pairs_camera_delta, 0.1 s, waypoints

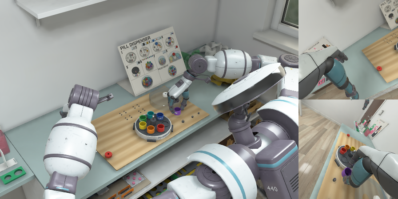R 142 47 1717, 1 81 59, -90 26 -34, 17, tips 22 31 153, 23 82 155, 9 55 80. L -267 118 1289, 0 81 59, 65 45 -61, 119, tips 22 14 152, 30 -130 154, 6 -130 154. Base. Camera 1147, 0 -80 -59

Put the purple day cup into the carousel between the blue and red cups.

R: position x=-23 y=+16 z=-22 rotation rx=+0.3 ry=+2.3 rz=+2.0 grip=-15 thumb thumb_x=+1 thumb_y=+9 thumb_z=-2 index index_x=+1 index_y=-8 index_z=-2 middle middle_x=+0 middle_y=+1 middle_z=-1 | L: position x=+0 y=-1 z=+0 rotation rx=+0.1 ry=+0.0 rz=+0.0 | base forward=+1 left=+0 turn_left=+0.0
